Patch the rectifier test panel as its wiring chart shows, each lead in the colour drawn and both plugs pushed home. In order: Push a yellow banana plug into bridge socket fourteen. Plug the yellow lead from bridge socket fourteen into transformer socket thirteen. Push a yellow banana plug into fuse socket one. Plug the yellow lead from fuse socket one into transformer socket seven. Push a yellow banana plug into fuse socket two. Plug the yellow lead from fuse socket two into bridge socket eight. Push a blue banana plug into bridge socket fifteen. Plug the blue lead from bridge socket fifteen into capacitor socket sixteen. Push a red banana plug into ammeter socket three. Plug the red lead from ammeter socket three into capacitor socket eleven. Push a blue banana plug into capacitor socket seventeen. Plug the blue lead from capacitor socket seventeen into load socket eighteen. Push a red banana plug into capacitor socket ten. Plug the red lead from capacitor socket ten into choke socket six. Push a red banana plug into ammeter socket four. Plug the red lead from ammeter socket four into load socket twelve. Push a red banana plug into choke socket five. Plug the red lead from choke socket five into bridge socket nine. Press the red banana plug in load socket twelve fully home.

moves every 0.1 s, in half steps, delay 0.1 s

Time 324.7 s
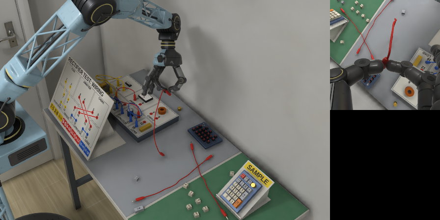C541 R502773597500583444407520530002t500486657i530593677m500512663r470592677e447653559

R416548567485476518500i500500501r500501500
R416546567485478520500i500503499
R416548567485478520500i500503498r500503499
R422550569487478521500e510560571
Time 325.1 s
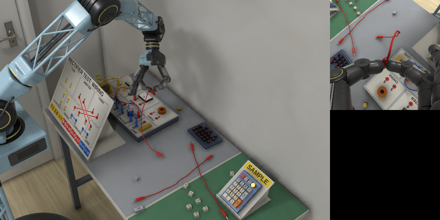C541 R485782610499576435401509512002t500486657i530592678m500512663r470592677e447661573

R424554569487478521500
R428560569485480520500
R435566567483482520500
R445572557482488515500i500501500m500481487r500501499
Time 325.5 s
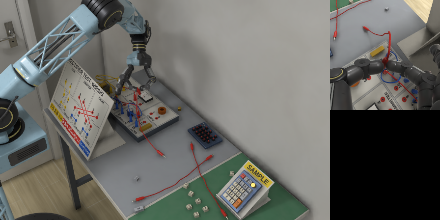C541 R471793624499569427400496497002t500486657i530593676m500512663r470593677e448676589

R456578542482492511500r500501500
R469580523485496506500t500509495m500483488
R480576515491498503500e503576541
R492566504496500501500t500510494m500481487e507560523
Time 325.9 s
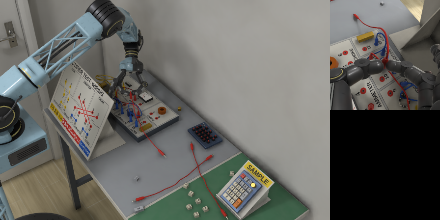C541 R462808631499560420401488493003t500485658i530594676m500511662r470595677e447693602

R498556499t500509494m500483488e506546515
R500534500t500510495m500482489e503522505
Rt500511494m500480487
Rt500513493m500478485
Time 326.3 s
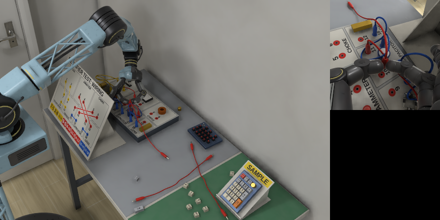C541 R462818632498558419401487493003t500485658i530594676m500511662r470595677e448699604

R501500498501498498500t500515491m500475482
Rt500517489m500472479
Rt500519488m500469477
Rt500520486m500467474
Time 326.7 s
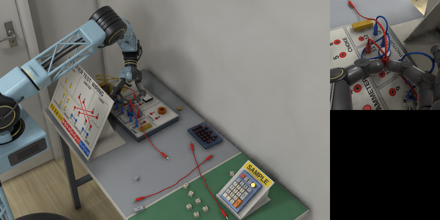C541 R462818632499559419401488492003t500485659i530594676m500511662r470595677e448699604

R501502504498500499500
R499506510492500499500t500521486
R499508515488500498500
R497510514486500497500
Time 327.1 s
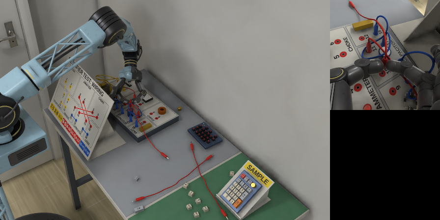C541 R462818633499556417401488492002t500485659i530594676m500511663r470595677e446703607

R499508510490500499500
R498510506
R501510503
R500510500
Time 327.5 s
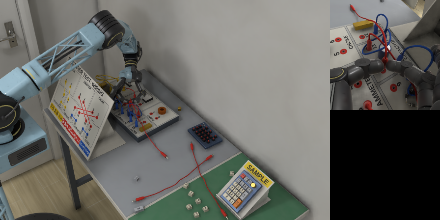C541 R462820634499552414401488493002t500486659i530594676m500511663r470594677e445707610

R500508500
hold
hold
hold
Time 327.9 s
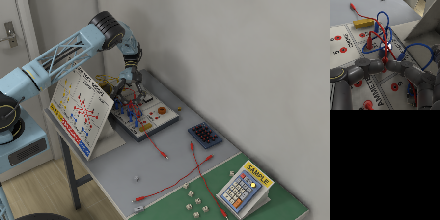C541 R462821635500552414401487493002t500486659i530594676m500511663r470594677e445708610

R496506499515502499500
R494508498532504500500
R496504499542506501500
R496506501544506502500
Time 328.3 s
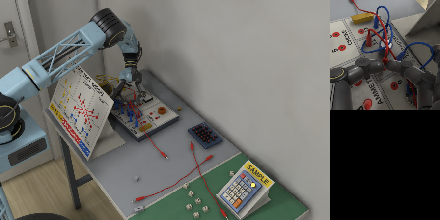C541 R462822634498565424401488492002t500486659i530594676m500511663r470594677e449699603

R497506501544506502500
R498504499544506502500
R501504498543508504500e536450413
R501506498541508503500
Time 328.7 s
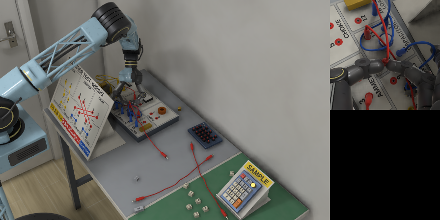C541 R461823634495584446401489492002t500486659i530594676m500512663r470594677e455687588

R501510498532506504500
R500516500522504503500
R500522500
R500524500
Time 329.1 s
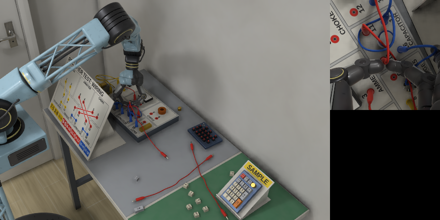C541 R461824635492591460401488493002t500486659i530594676m500512663r470594677e458683578

hold
hold
hold
hold
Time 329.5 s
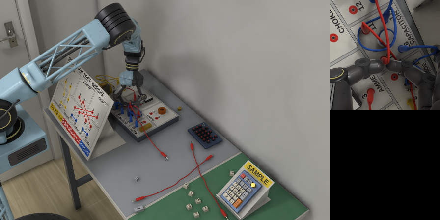C541 R461825635491591460401488493003t500486658i530594676m500512663r470594677e458683578

hold
Rt500518488i500503499m500468476r500503498
R501512498t500512493i500514493m500479486r500511494
R501510498t500501498i500521487m500496495r500523487
R501508496t500501500i500523485m500499498r500522486
R499506497t500497500i500518487m500503498r500522483
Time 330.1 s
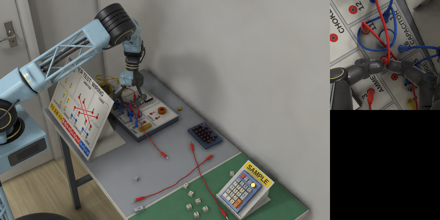C541 R461825635491591460401488493003t500486658i530610668m500513661r470611668e459683578

R500498500t500498500i500510492m500501498r500515487
R503488511t500494500m500505499r500515486
R507476523t500492500m500508500r500506494
R508464532t500494500m500506501r500498502
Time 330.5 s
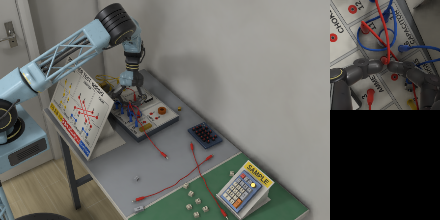C541 R462824636491591461401488493010t500482658i530624657m500516659r470630652e458683579

R508452532t500497500r500495505
R506436532r500495505
R505432529r500496503
R502452520
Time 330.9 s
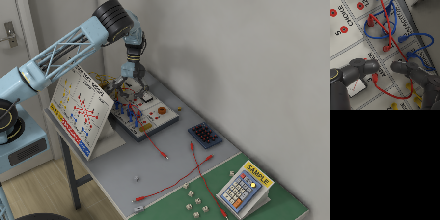C541 R463813643491592461401488493019t500478658i530624657m500520660r470625657e455678580

R502482507r500500499
hold
Rr500502499
Rr500501500
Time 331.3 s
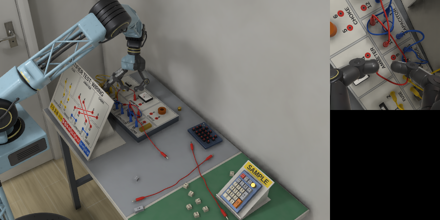C541 R464809644491591460401488494019t500477658i530625657m500520660r470624657e454677580

hold
hold
hold
hold
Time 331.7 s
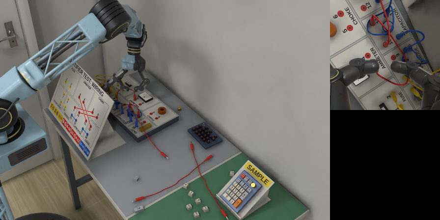C541 R464809644491591460401488494019t500477658i530625657m500520660r470625657e454677580

hold
R504472489501506496500e498478480
R510446478503512492500e492454466
R515436469504520489500e487442458
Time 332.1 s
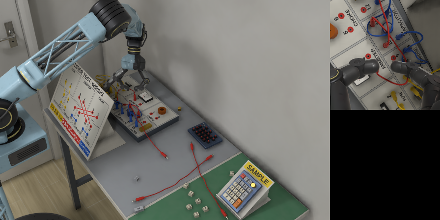C541 R465804642492592462400490497019t500478658i530625657m500520660r470625657e454673577

R514450465504526487500
R516464465505532485500
R517468461508536484500
R518472460508538484500
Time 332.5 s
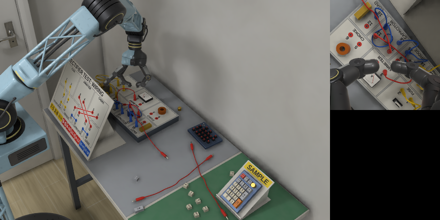C541 R468796635495594467402501518019t500478658i530625657m500520660r470625657e450662569

R518474460507536485500
R520474460507536485500
R520474460509538486500
R518476458509538486500
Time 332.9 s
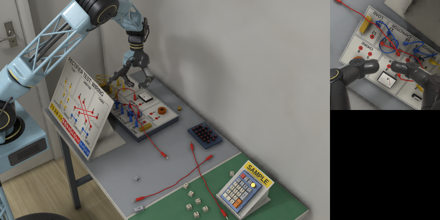C541 R472791628497596473410509543019t500478658i530625657m500520660r470625657e445652561

R518480458509538486500
R521482456508538488500
R521482456510538489500
R519482456510538489500
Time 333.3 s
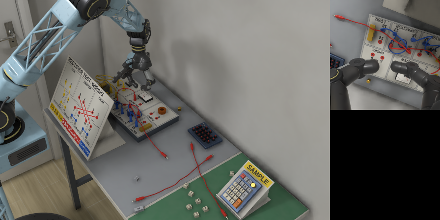C541 R476787619499598480426513566019t500478658i530625657m500520660r470625657e440644554

R519482456510538489500
R518484458510538491500
R522486455510538491500e479472463
R522486455510538491500
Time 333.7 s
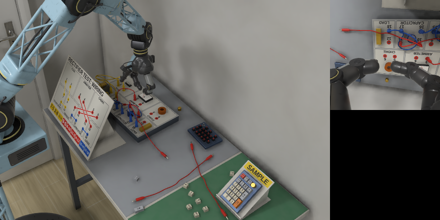C541 R480784611502599486448513584019t500478658i530625657m500520660r470625657e434637547

R520490452510538491500
R523498451506538489500
R524508447502538488500
R527516446500538487500
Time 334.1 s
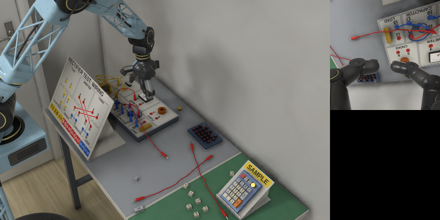C541 R484784601507599489474512596019t500478658i530625657m500520660r470625657e430633543

R525520443501538485500
R526520441501538485500
R526520441501538485500
R528522442501538485500
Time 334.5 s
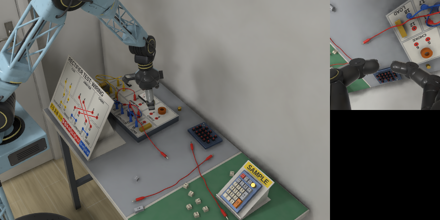C541 R490788589513598487502513599019t500478658i530625657m500520660r470625657e428631545

R527524444501538484500
R524528449501536484500
R520534454501536484500
R517546463503538484500
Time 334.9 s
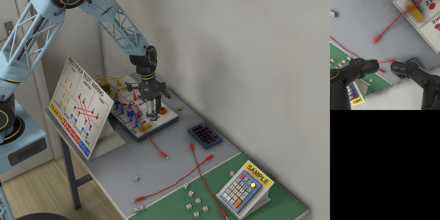C541 R495793578520597484529510595019t500478658i530625657m500520660r470625657e427632549

R514554471504538482500
R511560474504536482500e509528566
R510562476504536482500
R510564478506536481500
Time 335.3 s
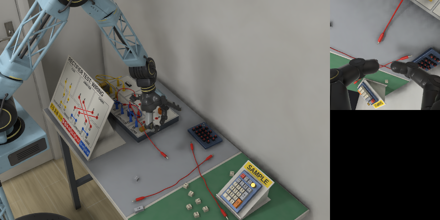C541 R498805572526595481554502584019t500478658i530625657m500520660r470625657e430638561

R510564478506536481500
R506562481506532483500e495554608
R507560479505530485500e493560609
R506560483506524487500
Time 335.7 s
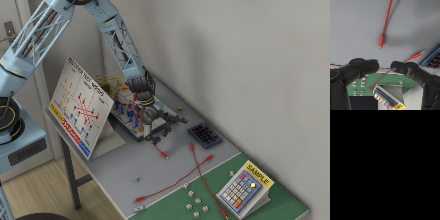C541 R500817568532592479572491569019t500478658i530625657m500520660r470625657e430648581

R505560491504518489500
R503558497503510492500
R503556499
R501540498
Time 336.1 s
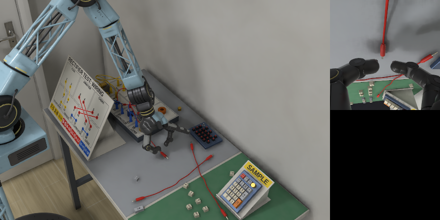C541 R501829566534591478577486562019t500478658i530625657m500520660r470625657e429662599

hold
hold
hold
hold
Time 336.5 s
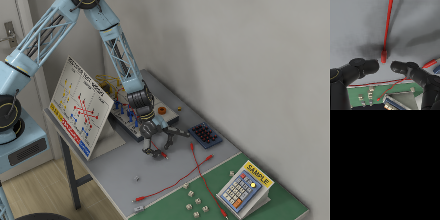C541 R501831566535591478577485562019t500478658i530625657m500520660r470625657e428665602

R499512502491502495500
R502520501485504489500
R501526504483504488500
R503522503489502490500
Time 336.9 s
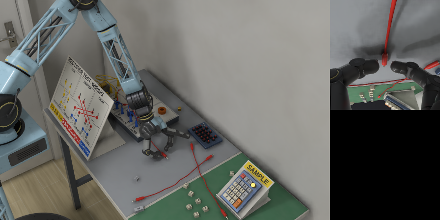C541 R501834566539587471577486562019t500478658i530625657m500520660r470625657e421674615

R503516499
hold
R499506502
hold
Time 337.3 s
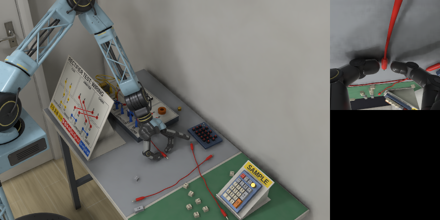C541 R502836566541586469577486562018t500479657i530625657m500520660r470625657e419679619

Rt500502501m500497500
Rt500503501m500495500
Rm500495500
Rt500503501m500495500
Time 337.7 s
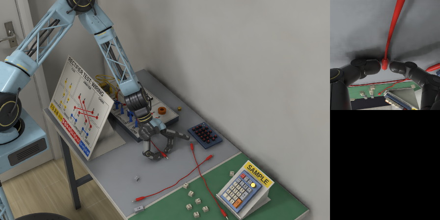C541 R501836566541586469577486562011t500481656i530625657m500516660r470625657e419679620

Rm500495500
Rt500502502m500495500
Rt500503501m500495500
Rt500500501m500496498
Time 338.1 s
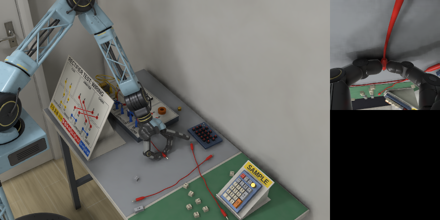C541 R501836566541586469577486562004t500484657i530625657m500512661r470625657e418679620

Rt500500499i500497503m500495497r500498502
R502504501t500502499i500495504m500494496r500497503
R502502501m500495497
R502500501m500494498r500498502
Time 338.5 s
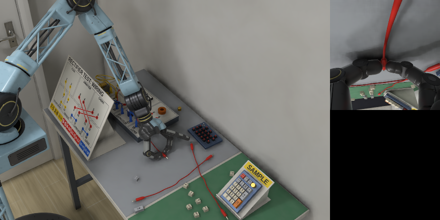C541 R502836566541586469577486562004t500483657i530620661m500511660r470622659e419679620

R502496501t500504499i500497502m500493497r500498502
R500490500i500496503
R500480500t500505498i500496503m500492496r500498502
R500466500t500506497i500496504m500491495r500498502
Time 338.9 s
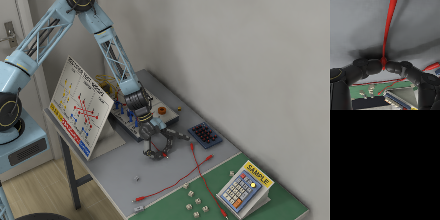C541 R502834566541586469577486562004t500483658i530616664m500510660r470620661e418677619

R500466500i500494504m500490495r500496503
R501478498t500507496i500493505r500495504
Ri500496503m500489494r500496503
Rt500508496i500494504m500488493r500495504
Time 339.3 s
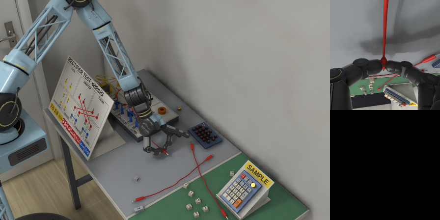C541 R502829566541586469577486562003t500483658i530610668m500510661r470615665e418672615

hold
R497498501t500509495i500497502m500486492r500496503
R497484509503498505500i500497502
R496466518506496513500t500510495i500496502m500485491e537420409
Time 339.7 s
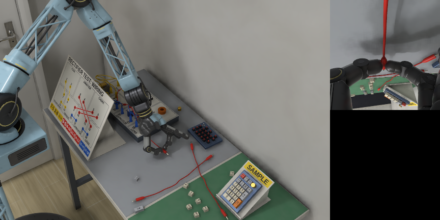C541 R501829567540586469577486562003t500484658i530605672m500510661r470611669e419670613

R497450520507494517500t500510494i500497501m500484490r500498501e548400375
R496448524509494518500t500511494i500498501m500483490e546404364
R496444530509492518500t500511493i500498501m500483489r500501499e539414363
R496446530510492520500t500512493m500482489r500499500e533428372
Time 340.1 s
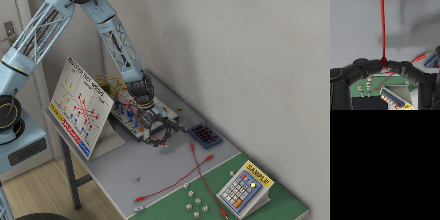C541 R500819572532592475575491565003t500484658i530602673m500511661r470609670e426652590

R495444532510492520500i500500499m500481488e525438382
R491438539513492523500t500512492i500502498r500498501e517444386
R490426549514488526500t500513492i500503498m500480487r500497501e507450392
R488416559518486529500i500503499m500479487e498456406
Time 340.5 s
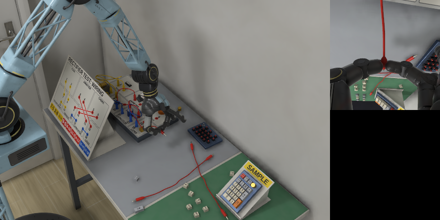C541 R498807580519597484572497570003t500484658i530602672m500511661r470606671e429641570

R484414566519486532500t500514491m500479486r500498501e498464417
R483414570521486532500e503472421
R485412569523486531500i500499500m500477485r500499501
R487420565523486531500
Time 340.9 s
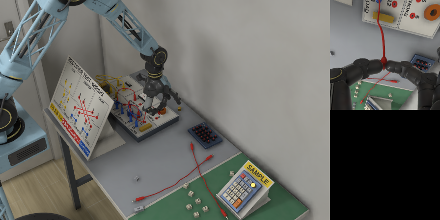C541 R494790594500600498564502576003t500484658i530604672m500511661r470604672e428634555

R490430562523486531500t500515490i500498501m500476484r500498501
R490454554525486534500
R494480542525488534500t500516489i500498501m500475482r500497501
R498502531527488532500
